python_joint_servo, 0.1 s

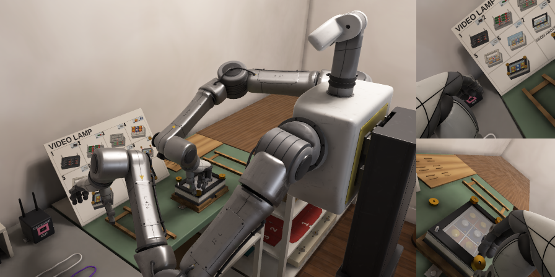R joints 96 2 -100 75 -86 101 -8, 460 93 89, 0 -1 -100, 12 -99 1, 27, tips 15 29 134, 26 72 136, 7 73 135, -11 43 71. L joints 9 46 6 128 42 -93 25, 541 440 162, 0 -1 -100, -100 0 0, 104, tips 7 24 126, 25 -126 126, 7 -126 127, -11 -127 123. Torso joints 794. Base. Camera -246 914 830, 56 -70 -45, -78 -63 1
right.servo_j([1.683, 0.038, -1.737, 1.304, -1.498, 1.762, -0.133])
right.gripper.move(0.027)
right.move_thumb(0.015, 0.029, 0.134)
right.move_index(0.026, 0.072, 0.136)
right.move_middle(0.007, 0.073, 0.135)
right.move_ring(-0.011, 0.043, 0.071)
left.servo_j([0.161, 0.810, 0.099, 2.228, 0.729, -1.627, 0.440])
left.gripper.move(0.104)
left.move_thumb(0.007, 0.024, 0.126)
left.move_index(0.025, -0.126, 0.126)
left.move_middle(0.007, -0.126, 0.127)
left.move_ring(-0.011, -0.127, 0.123)
torso.move(0.794)
base.move(0.000, 0.000, 0.000)

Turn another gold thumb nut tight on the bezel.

right.servo_j([1.761, 0.069, -1.776, 1.520, -1.703, 1.641, -0.397])
right.move_ring(-0.011, 0.043, 0.072)
left.move_thumb(0.007, 0.023, 0.126)
left.move_ring(-0.011, -0.126, 0.123)
